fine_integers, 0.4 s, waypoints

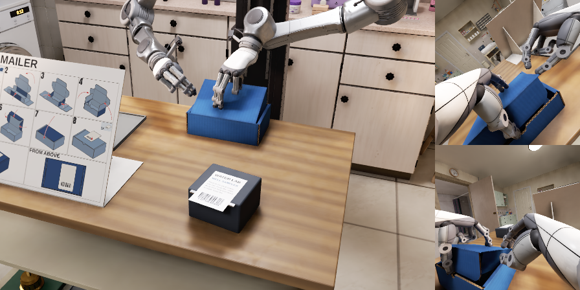R 571 -62 905, 23 81 -54, 89 4 45, 14, tips 15 31 133, 25 56 133, 9 66 136, -11 47 61. L 558 46 887, 15 -4 -99, -95 26 -16, 93, tips 10 4 134, 25 -105 135, 7 -104 135, -10 -44 68. Base. Camera 1655 340 1410, -82 -24 -51, -29 96 1
57103,-6203,90469,-14903,-19932,-12789,1387,1544,3115,13333,2456,5601,13277,863,6642,13614,-1080,4660,6069,55786,4624,88670,-18452,24144,-1914,9274,962,420,13394,2455,-10520,13528,659,-10428,13510,-1037,-4429,6763,0,0,0

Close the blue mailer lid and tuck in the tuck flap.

58099,-6446,94191,-15332,-20220,-11561,2227,1502,3169,13451,2508,6863,13575,763,7042,13514,-1077,4357,6984,55749,4629,87950,-18397,24225,-1910,7764,863,-190,13495,2551,-10166,13654,654,-10285,13541,-1037,-4430,6799,9,6,0
